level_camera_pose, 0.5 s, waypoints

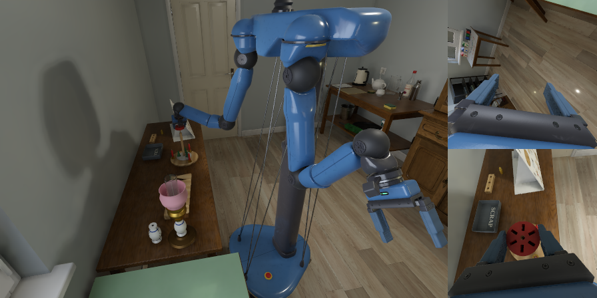R -343 629 1431, -21 78 59, 94 0 34, 64. L 396 439 327, 24 74 -63, -40 67 62, 94. Base. Camera 1668, -2 50 86, 100 5 0
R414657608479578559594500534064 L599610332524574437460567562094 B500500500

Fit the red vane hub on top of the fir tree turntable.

R414660608479578559594500534054
